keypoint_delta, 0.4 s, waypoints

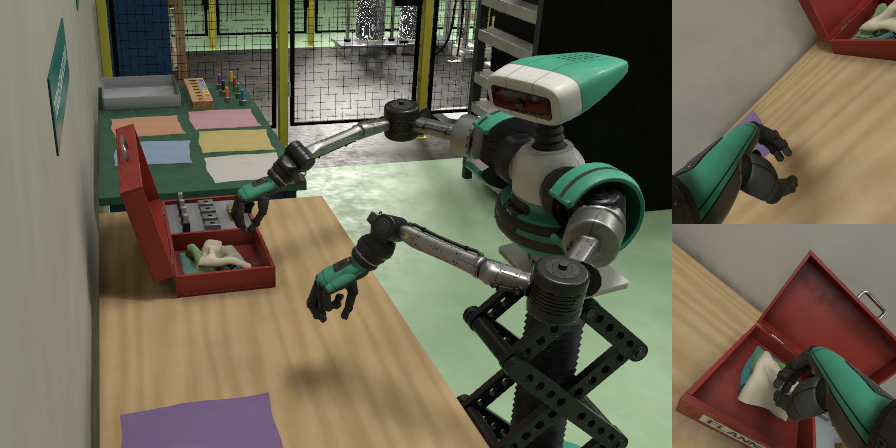R -202 832 1818, -17 98 -4, -95 -18 -26, 2, tips 16 38 123, 24 54 125, 6 55 125, -10 40 66, -22 39 59. L 15 822 1389, 0 100 1, 100 0 8, 28, tips 15 -25 125, 24 -68 126, 6 -68 125, -10 -40 66, -21 -39 60. Base. Camera 951, 1 41 91, 100 -2 0

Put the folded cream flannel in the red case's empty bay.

R458542541501500502493498500t499500501i500501501m500501500r500500500l500500500 L500500500505500500496500500t500500500i500500500m500500500r500501500l500500500 B500500500
